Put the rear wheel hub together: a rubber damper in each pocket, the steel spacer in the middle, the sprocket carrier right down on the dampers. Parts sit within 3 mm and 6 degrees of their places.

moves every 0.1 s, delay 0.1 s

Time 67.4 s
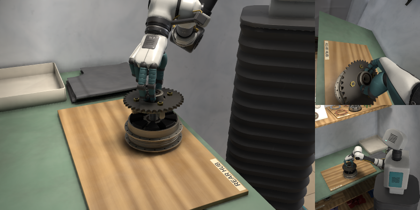C525 R498580436501600500462500408041t515518624i524574625m506575625r490542556l478542551e527566528

R502500501
hold
hold
R501495500
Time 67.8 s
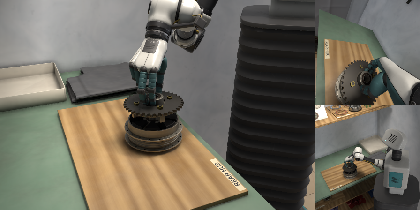C525 R498582437500600500462500408041t515518624i524574625m506575625r490542556l478542551e528567529

hold
hold
hold
R502497500501499501500
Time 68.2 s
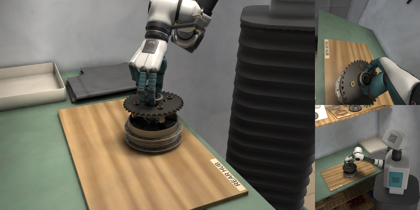C525 R498582436500600500462500408041t515518624i524574625m506575625r490542556l478542551e528567529

R502499499502498502500
R502501499
R501503499
R501505500
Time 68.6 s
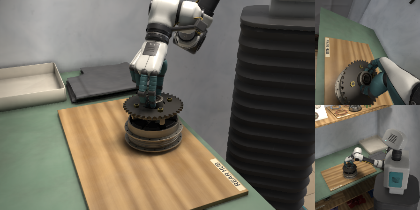C525 R498584436499600501463501407041t515518624i524574625m506575625r490542556l478542551e529567527

R501506501
R502507501
R502507501
R502507500
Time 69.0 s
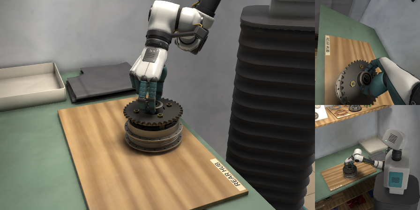C525 R498588436499600502463501407041t515518624i524574625m506575625r490542556l478542551e531568528

R501507500
R501507501
R501508501
R501509501
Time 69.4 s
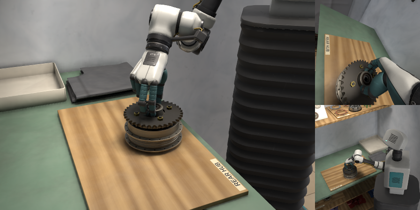C525 R498590436498600500463500407041t515518624i524573625m506575625r490542556l478542551e532569529

hold
R501506501
R501504501
R501501501t501533490r499501500
R501499501
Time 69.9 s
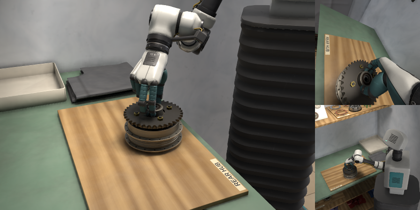C525 R498590436498600500463500407041t515518624i524573625m506575625r490542556l478542551e532569529

R501499501501500500500
hold
R502499501
hold
hold
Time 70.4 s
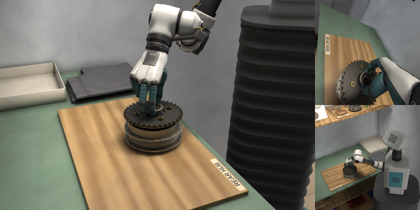C525 R498589436498600501463501407041t515518624i524573625m506575625r489543556l478542551e532569529

R501501501t500517497i499492499m500492498
R501500501t501500500i500499500m500499500
R501499501t500498500i500502500m500502500
Rt500496500i500504500m500504500
R501498500t500490500i500510500m500510500r500499502l500499501
R501495500t500478499i500524499m500523499r500500504l501498505
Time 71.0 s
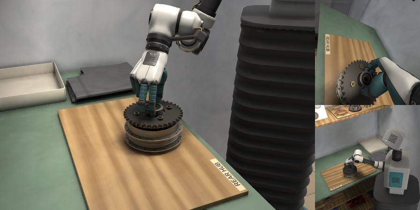C525 R498589436499600501463501407046t515515624i524576625m506578625r489543556l478542551e532569529

R501491500t501477500i499529499m500527500r500498506l500499504
R502487500t500482499i499520499m500520500r500499503l501498504
R502482500t500490499r501497504l500499504
R503476501m500502500r501498503l501499504
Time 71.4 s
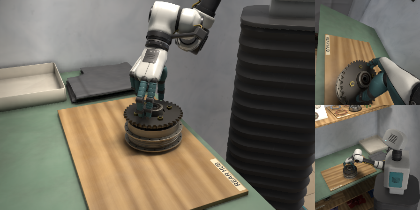C525 R498587436499600502463501407096t515491624i524605624m506605626r490541561l478540555e531568528

R503473503r500499503l500501503
R505472505r500500502l501500502
R506472506
R506472507499500499500r500501501
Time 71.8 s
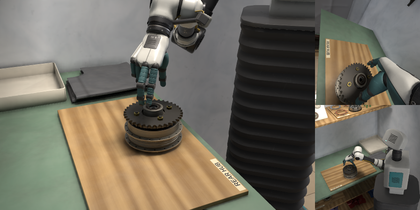C525 R499578437498600501463501407096t515487623i523606624m506607626r490540565l478539559e527566528

R506472507
R506473507
R506475506
R506478505
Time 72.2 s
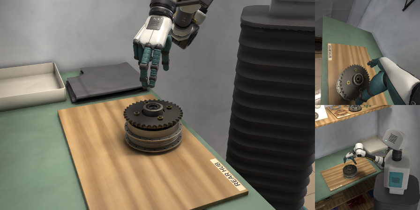C525 R500568440499600500463500407096t515487623i523606624m506607626r490540566l479539560e521563529

R505482504
R504487503
R502492502
R502495501
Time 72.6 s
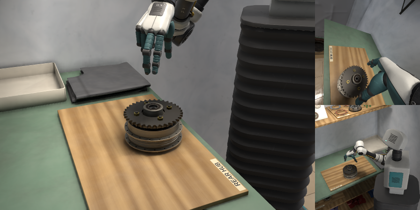C525 R502561442499600501463500407096t515487623i523606624m506607626r490540566l479539560e517560529

hold
hold
hold
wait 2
R501499498
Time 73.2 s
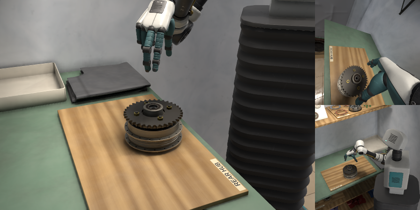C525 R502560442499600501463500407096t515487623i523606624m506607626r490540566l479539560e516559529

hold
R502499498
hold
hold
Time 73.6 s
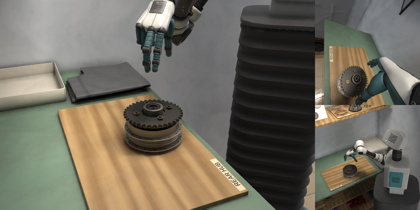C525 R502560442499600501463500407096t515487623i523606624m506607626r490540566l479539560e517560528

hold
R501499500
hold
hold
hold
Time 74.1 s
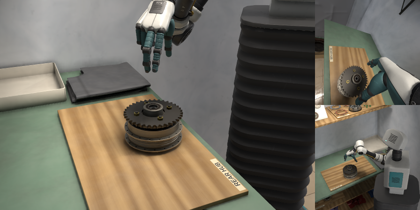C525 R502560442499600501463500407096t515487623i523606624m506607626r490540566l479539560e517560528

hold
hold
hold
hold
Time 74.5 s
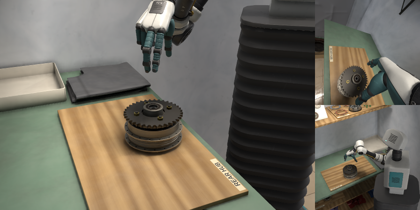C525 R502560442499600501463500407096t515487623i523606624m506607626r490540566l479539560e517560528

hold
hold
hold
hold
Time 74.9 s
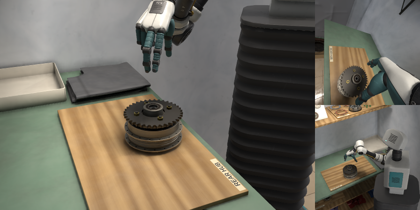C525 R502560442499600501463500407096t515487623i523606624m506607626r490540566l479539560e517560528

done
